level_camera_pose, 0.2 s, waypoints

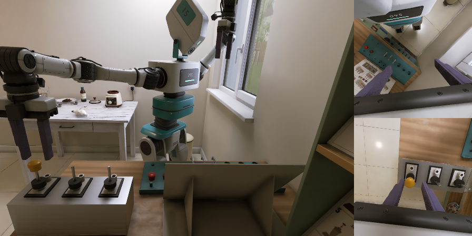R -387 291 457, 0 100 0, 100 0 4, 51. L 246 -7 1022, 0 100 0, 59 0 81, 128. Base. Camera 539, 2 33 94, 100 -5 0
R403573364500600500600500504051 L562498506500600500559500581128 B500500500

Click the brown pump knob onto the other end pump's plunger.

R412571370500600500600500506051
